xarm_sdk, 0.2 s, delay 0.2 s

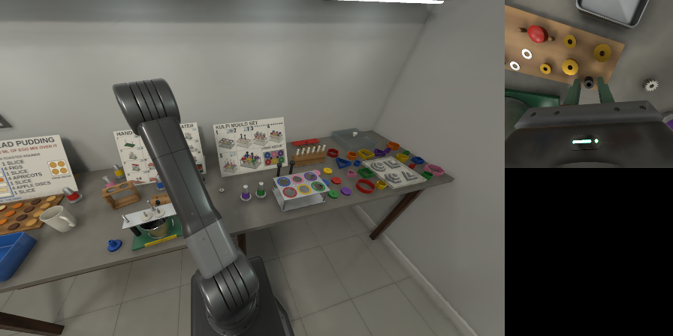R 525 100 28, -1 0 -100, 34 -94 0, 32. Base. Camera -86 -22 685, 74 -20 -65, -27 -96 0
arm.set_servo_cartesian([525.2, 100.2, 27.7, 180.0, 0.4, 20.0])
arm.set_gripper_position(244)
base.move(0.0, 0.0, 0.0)

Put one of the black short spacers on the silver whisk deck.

arm.set_servo_cartesian([526.0, 100.6, 28.0, 180.4, 0.1, 20.0])
arm.set_gripper_position(0)
base.move(0.0, -0.2, 0.0)
